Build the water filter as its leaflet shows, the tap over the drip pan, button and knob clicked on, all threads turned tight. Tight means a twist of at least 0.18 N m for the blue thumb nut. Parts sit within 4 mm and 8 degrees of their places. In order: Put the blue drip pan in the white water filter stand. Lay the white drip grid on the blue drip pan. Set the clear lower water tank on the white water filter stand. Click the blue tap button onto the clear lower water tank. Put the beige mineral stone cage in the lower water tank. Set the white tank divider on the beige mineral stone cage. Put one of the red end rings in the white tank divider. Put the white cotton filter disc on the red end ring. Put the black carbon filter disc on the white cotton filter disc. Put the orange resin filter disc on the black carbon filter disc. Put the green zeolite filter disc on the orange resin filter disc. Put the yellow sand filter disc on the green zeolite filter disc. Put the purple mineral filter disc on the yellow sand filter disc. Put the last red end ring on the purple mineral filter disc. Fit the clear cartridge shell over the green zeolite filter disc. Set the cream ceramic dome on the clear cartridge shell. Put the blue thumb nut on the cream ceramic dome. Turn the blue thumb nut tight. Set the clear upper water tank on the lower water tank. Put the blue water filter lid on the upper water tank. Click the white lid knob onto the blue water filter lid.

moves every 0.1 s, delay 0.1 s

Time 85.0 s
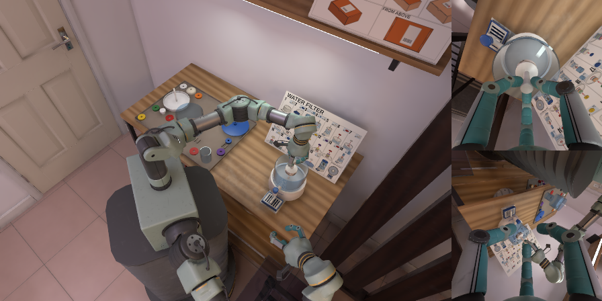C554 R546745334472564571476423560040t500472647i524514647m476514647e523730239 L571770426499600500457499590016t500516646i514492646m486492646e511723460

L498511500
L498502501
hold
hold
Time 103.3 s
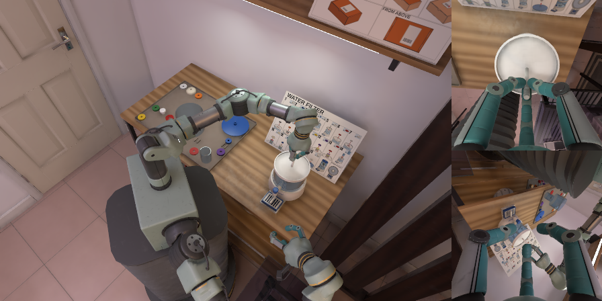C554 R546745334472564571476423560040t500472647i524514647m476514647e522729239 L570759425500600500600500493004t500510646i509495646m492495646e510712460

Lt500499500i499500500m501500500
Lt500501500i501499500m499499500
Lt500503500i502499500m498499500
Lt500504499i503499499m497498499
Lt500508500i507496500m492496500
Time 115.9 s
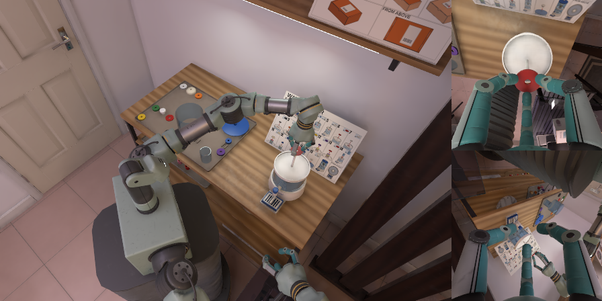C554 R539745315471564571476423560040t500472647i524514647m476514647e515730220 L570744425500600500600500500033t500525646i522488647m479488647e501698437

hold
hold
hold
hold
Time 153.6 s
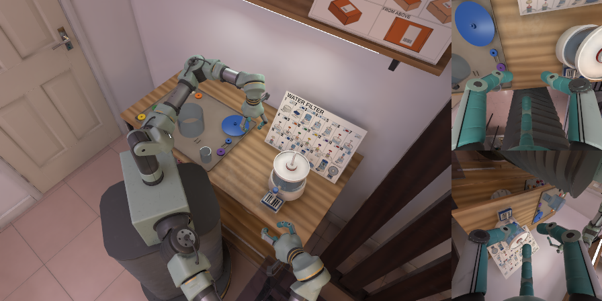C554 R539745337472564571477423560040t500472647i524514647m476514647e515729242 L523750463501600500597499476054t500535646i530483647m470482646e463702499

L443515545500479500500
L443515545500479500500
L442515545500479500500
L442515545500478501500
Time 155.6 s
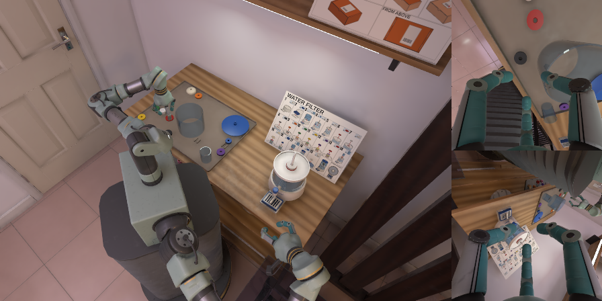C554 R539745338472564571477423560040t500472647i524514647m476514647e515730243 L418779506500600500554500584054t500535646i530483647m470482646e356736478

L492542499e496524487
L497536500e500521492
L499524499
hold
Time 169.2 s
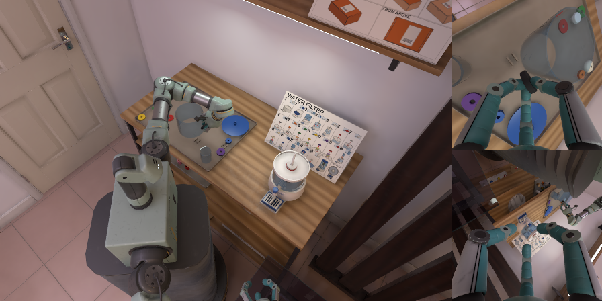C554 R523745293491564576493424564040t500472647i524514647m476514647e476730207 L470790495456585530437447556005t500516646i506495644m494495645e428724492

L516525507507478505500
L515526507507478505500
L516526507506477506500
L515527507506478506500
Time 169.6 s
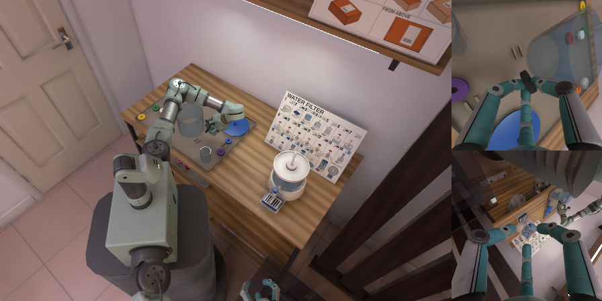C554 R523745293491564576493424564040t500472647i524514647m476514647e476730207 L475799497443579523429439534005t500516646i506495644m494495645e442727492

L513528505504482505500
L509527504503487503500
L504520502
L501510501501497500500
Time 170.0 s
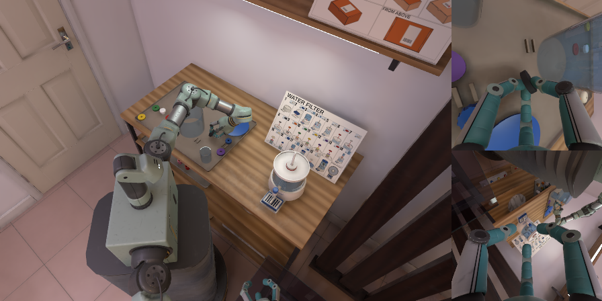C554 R523745293491564576493424564040t500472647i524514647m476514647e476730207 L479808499434574514428433516005t500516646i506495644m494495645e454732489

hold
L499499499
Lm509507495
hold
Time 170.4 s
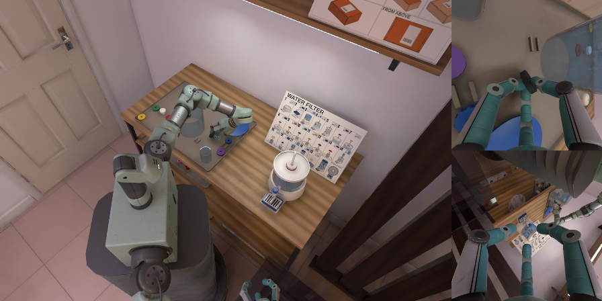C554 R523745293491564576493424564040t500472647i524514647m476514647e475730207 L480810499434574514427433515005t500516646i506495644m494495645e456734489

L499500500
L499502500
L499503500
hold
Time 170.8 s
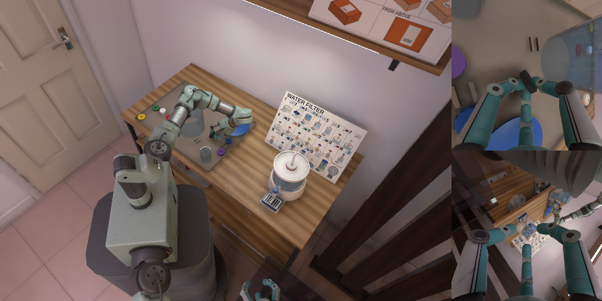C554 R523745293491564576493424564040t500472647i524514647m476514647e476730207 L480811499434574514427433515005t500516646i506495645m494495645e455734489

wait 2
Lt500491496i493506495m507506495
Lt500497499i497502499m502502499
Lt500501500i501500500m499500500
Lt500502500i502499500m498499500
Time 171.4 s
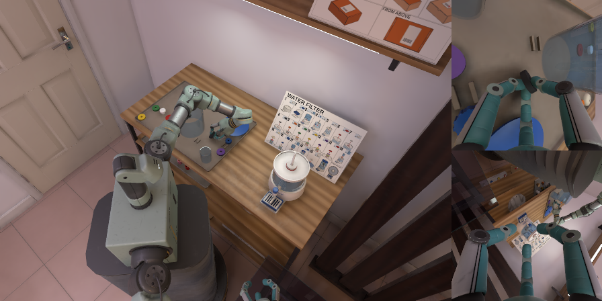C554 R523745293491564576493424564040t500472647i524514647m476514647e476730207 L480811499434574514427433515007t500517647i507494645m494494646e456735489

Lt500503500i503498500m497498500
Lt500504500i504498500m496498500
Lt500511499i514493501m485492500
Lt500508499m486494500
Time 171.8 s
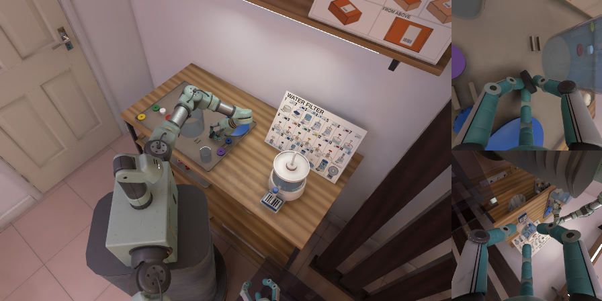C554 R523745293491564576493424564040t500472647i524514647m476514647e476730207 L480811499434574514427433515014t500521647i510492645m490492646e456735489

Lt500505500m489495501
Li506498501
L500498499m498499501
L505492498
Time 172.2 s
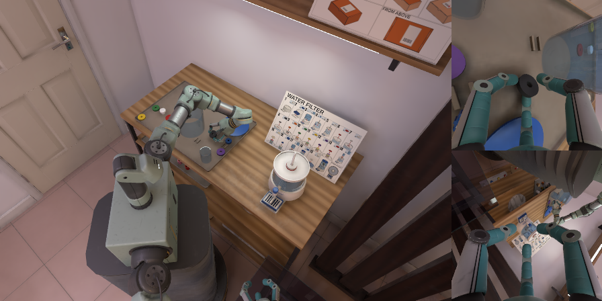C554 R523745293491564576493424564040t500472647i524514647m476514647e476730207 L480811499434574514427433515037t500528647i522487646m478487647e456735489

L511486497m499500500
L513481497499503497500
L510482497498507493500
L504484498497511488500
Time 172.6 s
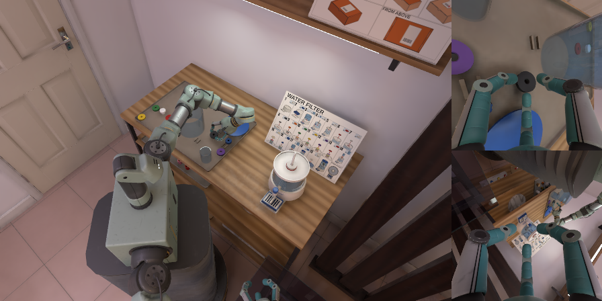C554 R523745293491564576493424564040t500472647i524514647m476514647e476730207 L483807498436575514427434516038t500528647i523487646m477486647e457733489

L499487499495514485500
L495490499494515483500
L494492500493516483500
L493493500492516483500
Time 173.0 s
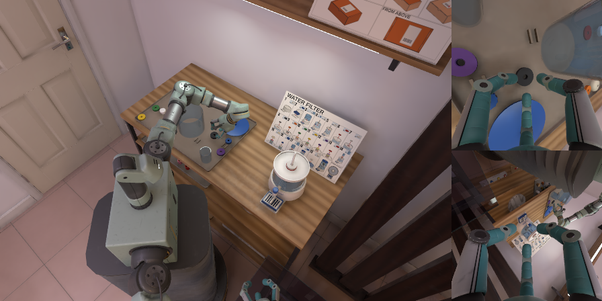C554 R523745293491564576493423564040t500472647i524514647m476514647e475730207 L484804498452586519420448532038t500528647i523487646m477486647e448730491

L493494501491517483500
L492494501490517484500
L492495501490517484500
L492494501489516485500
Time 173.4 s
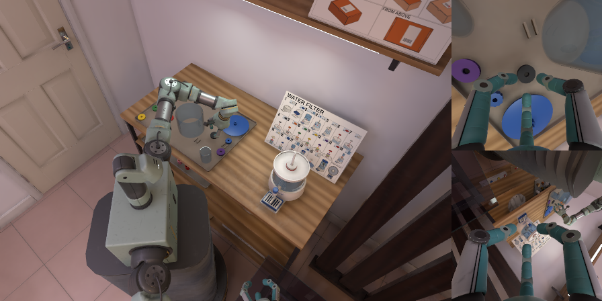C554 R523745293491564576493423564040t500472647i524514647m476514647e476730207 L482803498473595517421468551038t500528647i523487646m477486647e433726492

Re501501501 L493495501489516485500e461494497
L493494502488516486500
L493495502488515487500
L494496502490512490500
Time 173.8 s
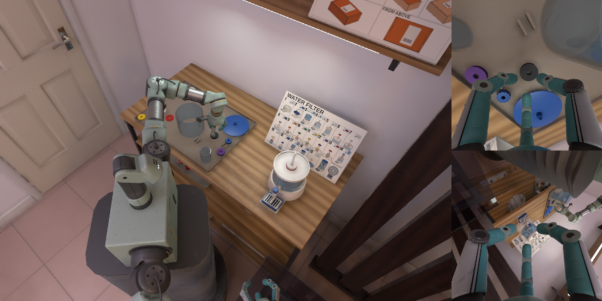C554 R523745293491564576493423564040t500472647i524514647m476514647e476730207 L481801499491599508428488569038t500528647i523487646m477486647e420723491

L495497501493509493500
L498498500496505496500
L499498500
hold
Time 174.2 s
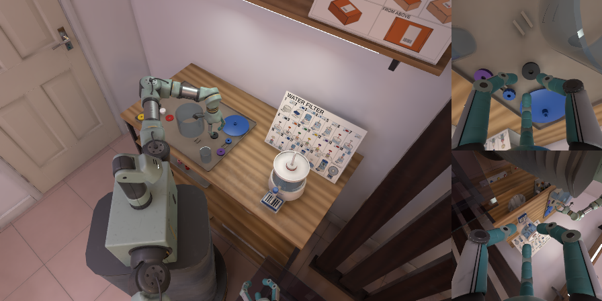C554 R523745293491564576493424564040t500472647i524514647m476514647e476730207 L480801499500600500435500576038t500528647i523487646m477486647e413722490

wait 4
L498499499
hold
hold
hold
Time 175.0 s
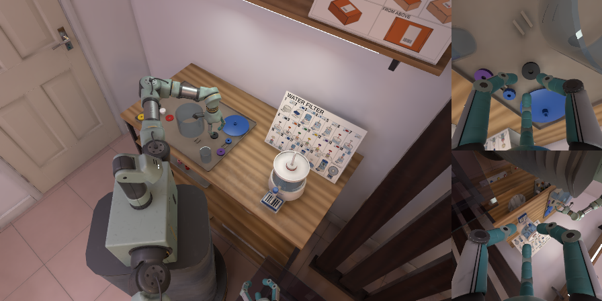C554 R523745293491564576493424564040t500472647i524514647m476514647e476730207 L479801499500600500435500576038t500528647i523487646m477486647e412722490

L499483499t500503500i504498500m496498500
L499469500500499500500t500504500i505497500
L499464504500495500500m496498500
L498473508500491500500
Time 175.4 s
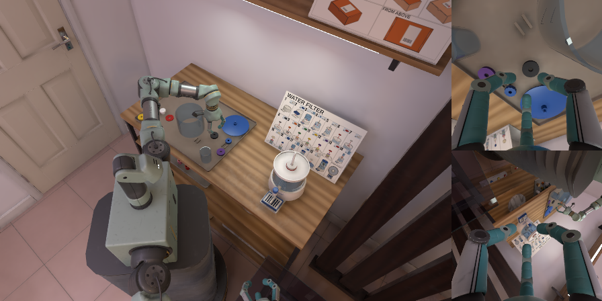C554 R523745293491564576493424564040t500472647i524514647m476514647e476730207 L479795499500600500435500576045t500530647i526485646m474485647e411722490

L498495508500492500500
L498512505500495500500
L499517501
hold
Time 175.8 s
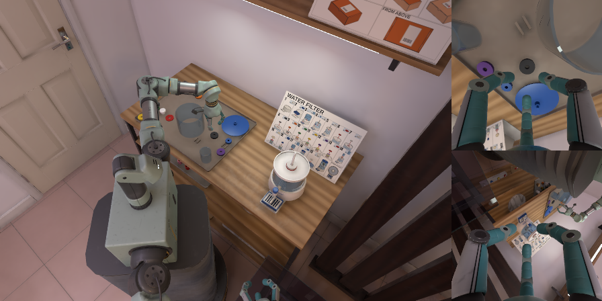C554 R523745293491564576493424564040t500472647i524514647m476514647e476730207 L479794501500600500429500570048t500531647i528484646m473484647e411721490

hold
hold
hold
L499511500
L500524500
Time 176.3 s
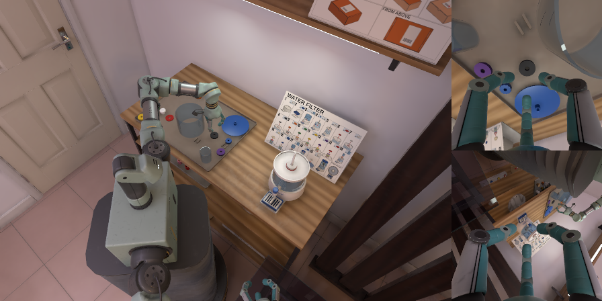C554 R523745293491564576493424564040t500472647i524514647m476514647e476730207 L479796501500600500428500570048t500531647i528484646m472484647e411721490

L500537500
L499541500
L499536500
L499527500
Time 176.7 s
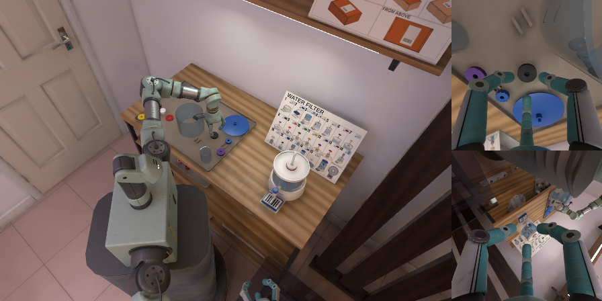C554 R523745293491564576493424564040t500472647i524514647m476514647e476730207 L479806501499600500429500570048t500531647i528484646m472484647e414722490

L499518500
L499513499
L499508499
hold
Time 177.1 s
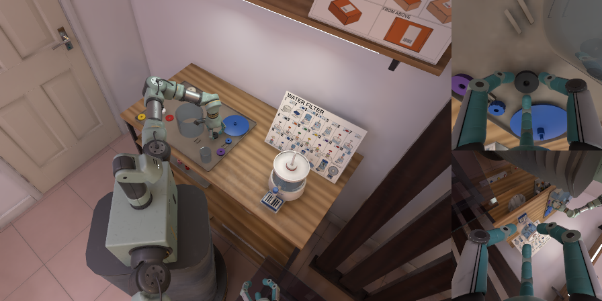C554 R523745293491564576493424564040t500472647i524514647m476514647e476730207 L479814502500600500429500570048t500531647i528484646m472484647e417723491

hold
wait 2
Lt500494500i496502500m504502500
hold
hold
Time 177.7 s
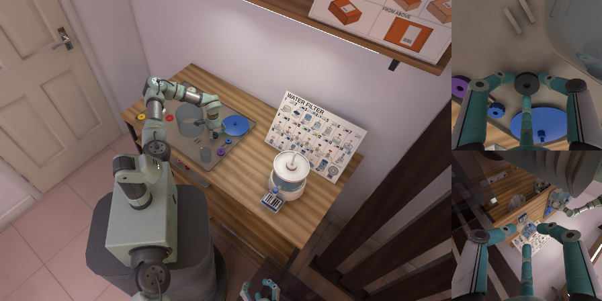C554 R523745293491564576493423564040t500472647i524514647m476514647e476730207 L479815502500600500428500570045t500530647i527485646m474484647e418723491

Lt500493499i496502500m504503500
Lt500493499i496502500m500501500
Lt500496498i498501499m503502499
Lt500493497i492504497m508505497
Lt500489495i488507494m514508494
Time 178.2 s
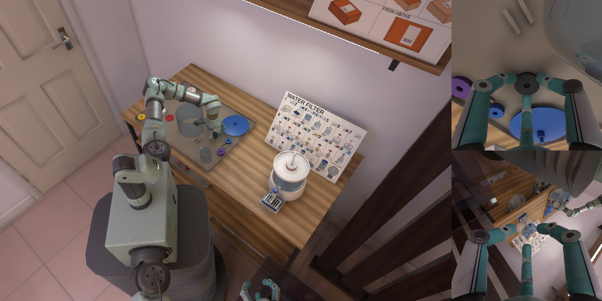C554 R523745293491564576493424564040t500472647i524514647m476514647e476730207 L479815502500600500429499570040t500528647i524486647m476486647e418723491

L499492499t500488496i487508494m515508494
L499477499t500488496e491499499
L500459499e486497498
L502444497e484497497
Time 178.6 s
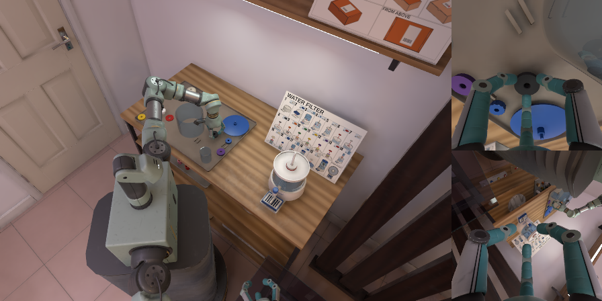C554 R523745293491564576493424564040t500472647i524514647m476514647e476730207 L479812502500600500429500570037t500527646i523486646m477486646e417723491

L508437492
L516437484
L527445475
L537455467
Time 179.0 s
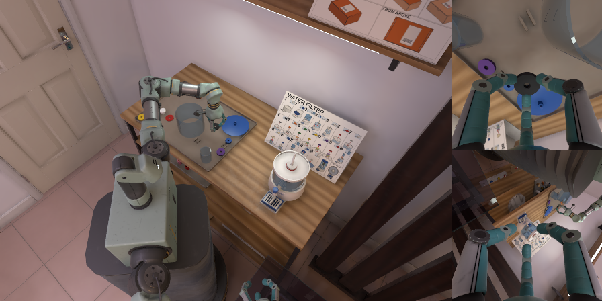C554 R523745293491564576493424564040t500472647i524514647m476514647e476730207 L482792499500600500429500570037t500527646i523486646m477486646e413722490

L544464462
L546469459
L547471458
L547472457
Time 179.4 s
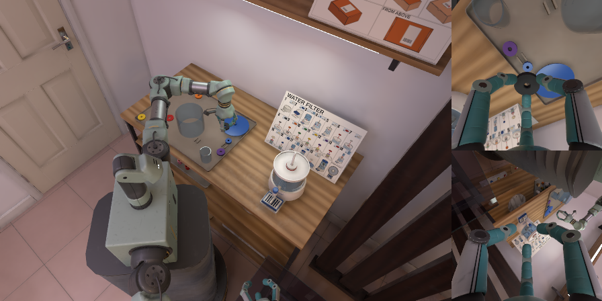C554 R523745293491564576493424564040t500472647i524514647m476514647e476730207 L497780487500600500429500570037t500527646i523486646m477486646e425722492

L548473457
L548473457
L548473458
L548472457e562491486
